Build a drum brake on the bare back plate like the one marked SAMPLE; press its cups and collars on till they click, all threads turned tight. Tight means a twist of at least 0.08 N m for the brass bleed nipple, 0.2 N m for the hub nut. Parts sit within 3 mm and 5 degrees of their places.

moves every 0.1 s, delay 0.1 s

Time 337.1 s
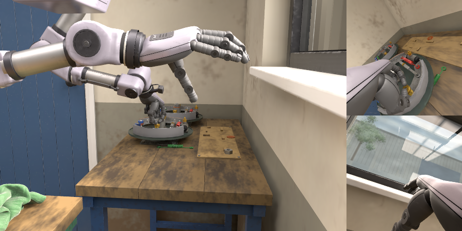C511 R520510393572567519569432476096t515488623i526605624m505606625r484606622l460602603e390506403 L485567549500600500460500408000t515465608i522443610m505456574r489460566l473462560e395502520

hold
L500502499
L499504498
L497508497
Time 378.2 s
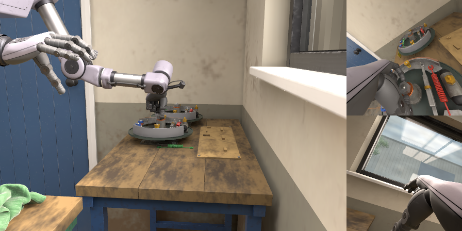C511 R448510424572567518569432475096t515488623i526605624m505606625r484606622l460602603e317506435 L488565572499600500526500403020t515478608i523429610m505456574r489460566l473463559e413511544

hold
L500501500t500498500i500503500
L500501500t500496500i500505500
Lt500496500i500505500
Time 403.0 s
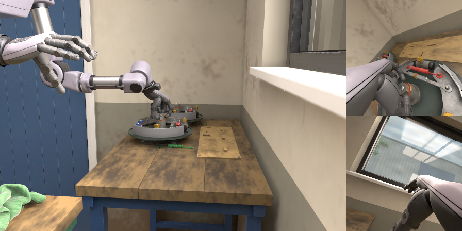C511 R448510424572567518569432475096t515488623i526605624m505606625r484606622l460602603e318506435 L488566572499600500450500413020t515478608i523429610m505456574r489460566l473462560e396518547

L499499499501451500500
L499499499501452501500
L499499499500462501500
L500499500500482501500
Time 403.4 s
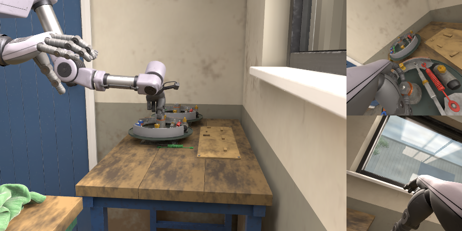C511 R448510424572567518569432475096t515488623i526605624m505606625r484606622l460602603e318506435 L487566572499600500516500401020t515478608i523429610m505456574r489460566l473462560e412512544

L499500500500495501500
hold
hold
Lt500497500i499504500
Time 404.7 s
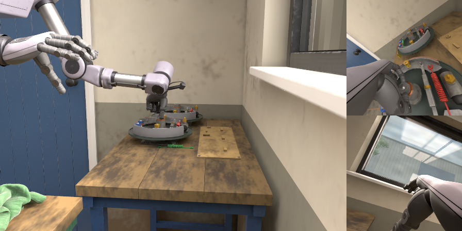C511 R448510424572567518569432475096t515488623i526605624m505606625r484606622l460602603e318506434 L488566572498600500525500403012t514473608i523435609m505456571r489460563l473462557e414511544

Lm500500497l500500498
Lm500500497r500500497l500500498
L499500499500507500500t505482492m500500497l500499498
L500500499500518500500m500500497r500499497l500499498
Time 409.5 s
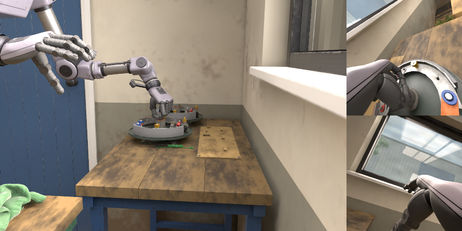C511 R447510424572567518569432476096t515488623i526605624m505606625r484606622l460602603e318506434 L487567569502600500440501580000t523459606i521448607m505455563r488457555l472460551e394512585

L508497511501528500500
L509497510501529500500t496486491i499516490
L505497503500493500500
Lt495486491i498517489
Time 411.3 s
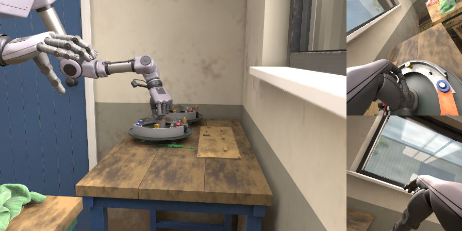C511 R448510424572567518569432475096t515488623i526605624m505606625r484606622l460602603e318506434 L486567569503600500455501589000t522459607i521451608m505455563r488457555l472460551e397511585

hold
Lt499487490i499512489
L501499501t498491493i499507493m500500501r500501501l500500501
Lt496505499i501492500m500501505r500502505l500501504
Lt494519502i502476503m500500506r500504507l501502506
Lt494523503i502473504m500501508r500501506l500501505
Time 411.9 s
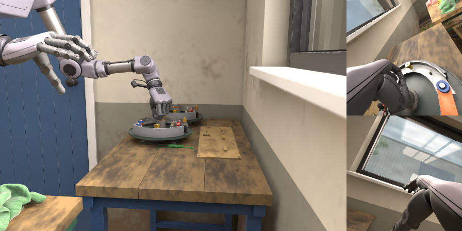C511 R448510424572567518569432475096t515488623i526605624m505606625r484606622l460602603e318506434 L486567569503600500455501589000t520462605i522446606m505456566r488459559l472461553e397511585

Lt495522504i502482503m500501507r500501506l500501504
Lt496513501i501494500r500500504l500501503
Lt499502500i500501500m500500502
Lt500496500
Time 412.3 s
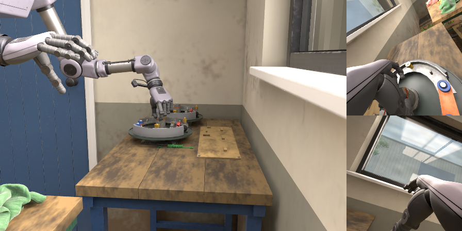C511 R448510424572567518569432475096t515488623i526605624m505606625r484606622l460602603e318506434 L486566569503600500455501589031t515486609i524424610m505457574r489460566l473462559e397511585

Lt501495500i500502500
hold
Lt500498500i500501500
Li500501500
Lt500499500i500501500
Li500501500
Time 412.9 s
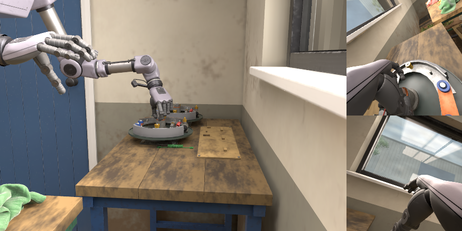C511 R448510424572567518569432475096t515488623i526605624m505606625r484606622l460602603e318506434 L486566569503600500455501589024t515480609i523427610m505457574r489460566l473462559e397511585

Lt500499500
Li500501500
hold
L502500502500487501500i500501500
L505499504500465501500t501495498i500505498m500500499r500500499l500500499
L503500504500450500500t501489497i499510496m500500497r500500497l500500497
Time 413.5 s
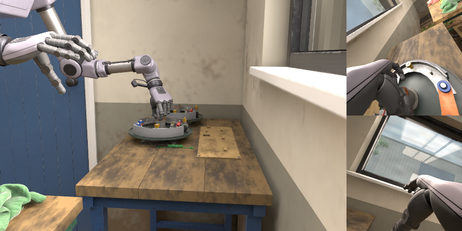C511 R448510424572567518569432475096t515488623i526605624m505606625r484606622l460602603e318506434 L487566570502600501444500583022t515479609i523428610m505457574r489460566l473462559e393512585

L501500502500446500500t501487496i499512495
L500500501500444499500t499504501i500496502m500500502r500500501l500500502
L500499500500444499500t500508502m500500503l500500503
L500499501501444499500t500508502i501491503
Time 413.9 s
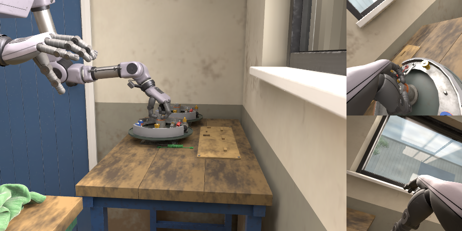C511 R448510424572567518569432475096t515488623i526605624m505606625r484606622l460602603e318506435 L487566571500600501402500521014t515474607i523434608m505457573r489460565l473463558e382518571

L499499500501444500500t500503501i500497501r500500501
L499500499501445500500t500499500
L499500499501444500500t500499500i500501500
L499500499502445500500
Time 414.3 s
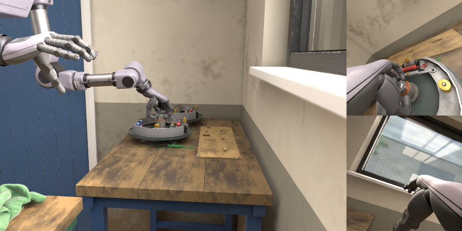C511 R448510424572567518569432475096t515488623i526605624m505606625r484606622l460602603e318506435 L487566571500600500416500445022t516479609i523428610m505457574r489460566l473462560e386520552

L498500499502445501500
L498500499501444501500
L498500499500444501500i500503499
L497500498501444501500
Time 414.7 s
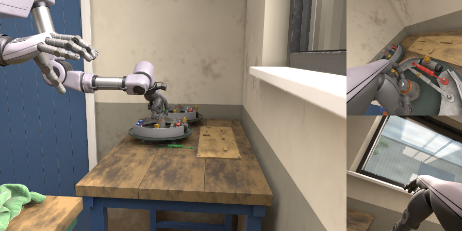C511 R448510424572567518569432475096t515488623i526605624m505606625r484606622l460602603e318506435 L487566571499600500469500405022t516479609i523427610m505457574r489460566l473462560e397517544

L498500497501445501500i500504499
L500499498500458501500i500503499
L500499499500479501500
Li500503499
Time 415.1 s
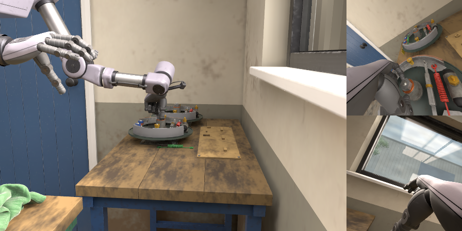C511 R448510424572567518569432475096t515488623i526605624m505606625r484606622l460602603e318506435 L486566570499600500544500410021t516478609i523428610m505457574r489460566l473462560e417509543

Li500503499
L500500499
L502500502
L505500505
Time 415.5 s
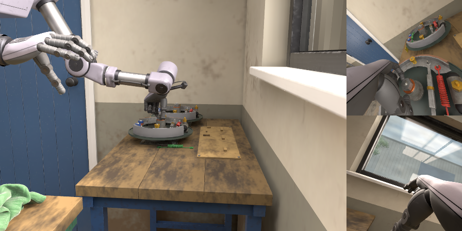C511 R448510424572567518569432475096t515488623i526605624m505606625r484606622l460602603e318506434 L486566570498600500545501411020t516478609i523429609m505457574r489460566l473462560e417509543

L506500506500500499500
hold
Li500499501
Li500498501
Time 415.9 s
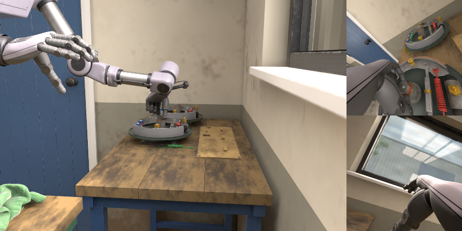C511 R448510424572567518569432475096t515488623i526605624m505606625r484606622l460602603e318506434 L488566572499600500545500411019t516478609i523431609m505457574r489460566l473462560e419509544

Li500500501
L500500501t500496500i500504500
L500500502t500495500i500505500
Li500505500
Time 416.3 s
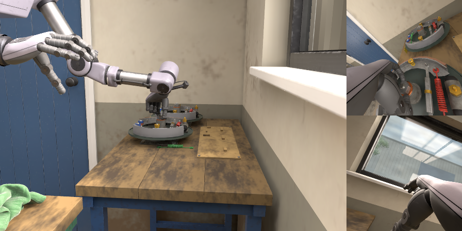C511 R448510424572567518569432475096t515488623i526605624m505606625r484606622l460602603e318506434 L487566572499600500545500411017t516476609i523433610m505457574r489460566l473462560e419509544

Lt500497500i500505500
Lt500503500i500503500
Lt501495497i500507496m500500498r500500499l500500499
L500500500500507500500t502486494i499513492m500500497r500500497l500500497
L500500500500518500500m500500497
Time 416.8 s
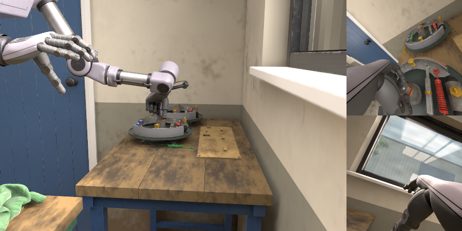C511 R448510424572567518569432475096t515488623i526605624m505606625r484606622l460602603e318506434 L487566573499600500545500411013t515475608i522437610m505457573r489460565l473462559e418509544

L500499500500526500500t501493498i499508496m500500497r500500497l500500497
L500499501500528500500t500493498m500500497r500500497
L500499501500528500500t500491497i499510495m500500497r500500497l500500498
L500500500500528500500t500489496i499511494m500500497r500500497l500500498
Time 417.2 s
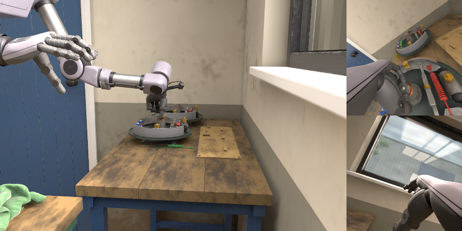C511 R448510424572567518569432475096t515488623i526605624m505606625r484606622l460602603e318506434 L488566573499600500511500401011t516473608i522438609m505457569r489460561l473462556e408514544

L500500500500528500500t500486494i499513493m500500497r500499497l500499498
L500500500500528500500t500484493i499515491m500500497r500499497l500499498
L500501500500524499500t500482492i499517490m500500497l500499498
L499501501500517500500r500499498l500499498
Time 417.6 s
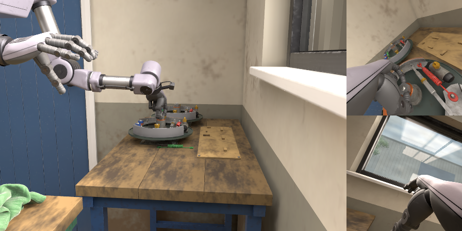C511 R448510424572567518569432475096t515488623i526605624m505606625r484606622l460602603e318506434 L488566573499600501472500404013t518474609i522437610m505457565r488459557l473461553e399517546

L498501501500512500500m500499498
L498501501500510500500t498482491r500498499l500499499
L497501502500509500500t500479490i499519489m500499499
L496501503500509500500
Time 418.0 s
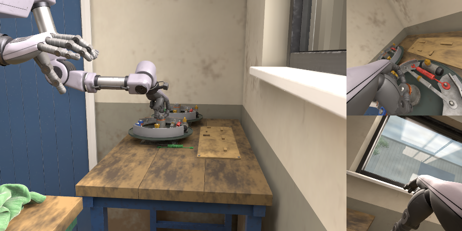C511 R448510424572567518569432475096t515488623i526605624m505606625r484606622l460602603e318506434 L489566572500600500456500410012t517473609i522438609m505456563r488457556l472460551e395518547

L496501503500514501500
L496501504500521501500
L496501504500521501500
L496501505500516500500
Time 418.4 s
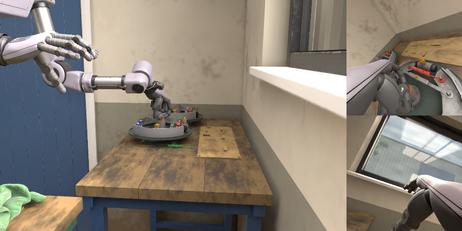C511 R448510424572567518569432476096t515488623i526605624m505606625r484606622l460602603e318506434 L489566572500600500436500423011t519473609i522439609m505455563r488457556l472460551e391519550

L496501505500511500500t497479490
L496501505500510500500
L496501505501510501500
L496501506501510501500
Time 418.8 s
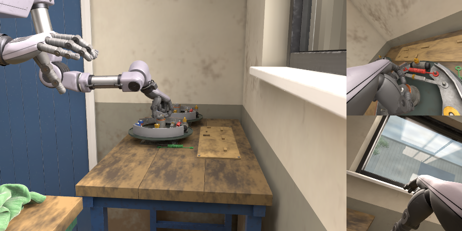C511 R448510424572567518569432476096t515488623i526605624m505606625r484606622l460602603e318506434 L489566572500600500425500434010t520473609i522439609m505455563r488457556l472460551e388519553

L496501506500509501500
L495501506500509500500t495480490i499517490
L496501506501509500500
L496501507501510501500
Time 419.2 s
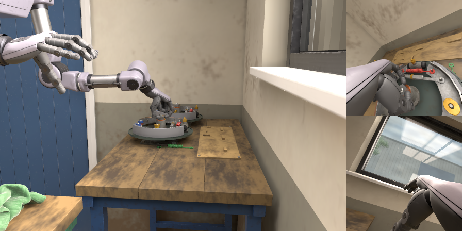C511 R448510424572567518569432476096t515488623i526605624m505606625r484606622l460602603e318506434 L490566571500600500417500444010t521472609i522439610m505455563r488457556l472460551e387519555

L495501508501510501500t498481490i499516489
L495500512501510501500t500482491i499515491
L496500512501514501500
L496500512501521501500
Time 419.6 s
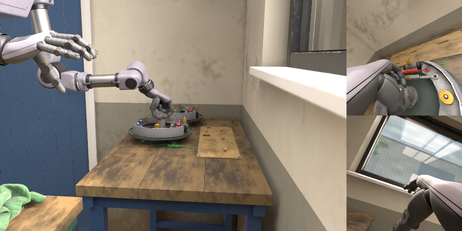C511 R448509423572567518569432476096t515488623i526605624m505606625r484606622l460602603e317506434 L490566570500600500410500457000t521463606i522446607m505455563r488457556l472460551e385519558

L495501512501526501500t497485492i499516490
L495501512501527501500
L496501512501528501500
L496502513500528501500t496487494i499517489
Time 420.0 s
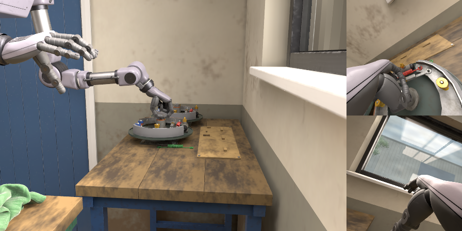C511 R448509423572567518569432476096t515488623i526605624m505606625r484606622l460602603e318506434 L490565570501600501400501492000t523459605i521448608m505455563r488457556l472460551e384519567

L496503513500523501500
L495504513501517501500t496486493
L495505513501512501500t495486492i499517489
L495505513501510501500
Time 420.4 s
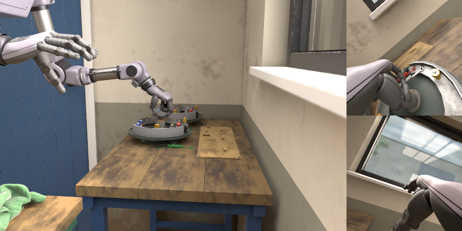C511 R448510423572567518569432476096t515488623i526605624m505606625r484606622l460602603e317506434 L490565570501600500402501519000t524458606i521448608m505455563r488457556l472460551e385517573

L495506513501509502500i499518489
L496506513501510502500
L496506513501510501500
L495506514501510501500t495486491i499518488
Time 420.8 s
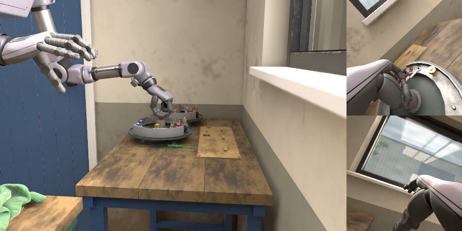C511 R448510423572567518569432476096t515488623i526605624m505606625r484606622l460602603e317506434 L490564569501600500406501534000t524458606i521449608m505455563r488457556l472460551e387516577

L499500505500498500500
L499500505
L499500505500497500500
Lt496485490i499518487
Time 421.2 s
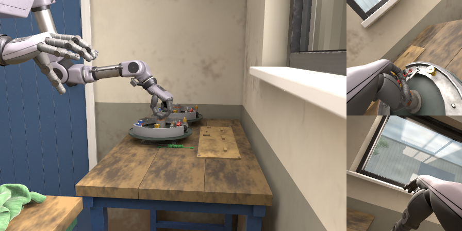C511 R448510424572567518569432476096t515488623i526605624m505606625r484606622l460602603e318506435 L490564569502600500406502534000t523458607i521449608m505455563r488457556l472460551e387516576

hold
L500500502500500500500
hold
hold
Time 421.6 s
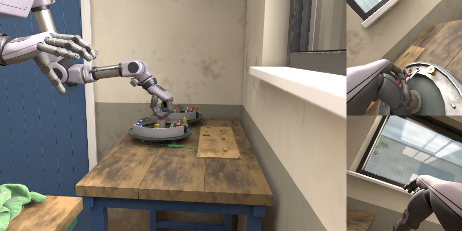C511 R448510424572567518569432476096t515488623i526605624m505606625r484606622l460602603e318506435 L490564569502600500406502534000t523458607i521450609m505455563r488457556l472460551e387516575

hold
L500500501500500500500
hold
hold
Lt497485489i499516487
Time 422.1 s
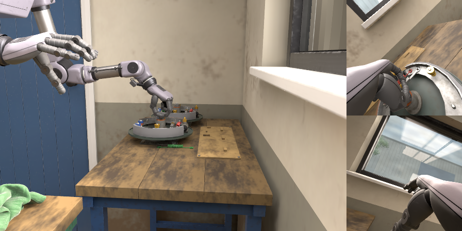C511 R448510424572567518569432475096t515488623i526605624m505606625r484606622l460602603e318506434 L490564569503600501406502535000t522459607i521450609m505455563r488457556l472460551e386517575

L500500500500500500500t497486489
Li499515487
L500500501t497486490i499514488
Lt497487490i499513488
hold
Lt497491492i500509491m500500501r500501501
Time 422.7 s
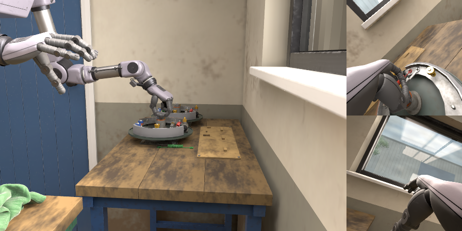C511 R448510424572567518569432475096t515488623i526605624m505606625r484606622l460602603e318506434 L490564569503600501406502535000t521460606i521451607m505455563r488457556l472460551e386517575

Lt496504499i501494499m500501505r500502504l500501503
Lt495518503i502477503m500501509r500500506l500501506
Lt496523504i503473504m500499507r500502508l501502507
Lt497520504i502481503m500500506r500502507l500501505
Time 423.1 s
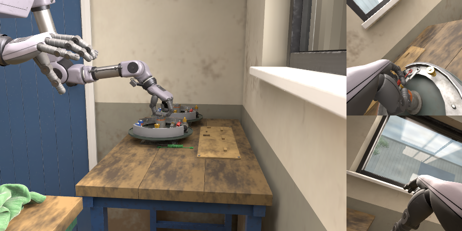C511 R448510424572567518569432475096t515488623i526605624m505606625r484606622l460602603e318506434 L491564569503600501406502535009t517470606i522436609m505456570r488458561l473461555e386516575

Lt498513501i501493500l500501503
Lt498507501i500500499
Lt499503501i500502500
Lt499500501
Lt499499501
